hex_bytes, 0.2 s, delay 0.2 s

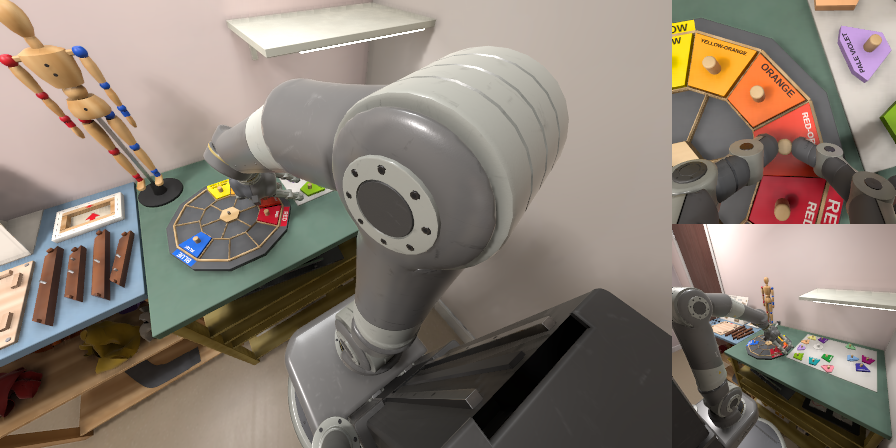R -226 496 498, -12 87 48, 97 0 25, 11, tips 0 -17 176, 30 110 168, 0 17 178, -30 109 168. Base. Camera 555, 0 79 61, 100 0 0

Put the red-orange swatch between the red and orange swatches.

803807803800800800FFF800800800800800800800800800800800800800800800
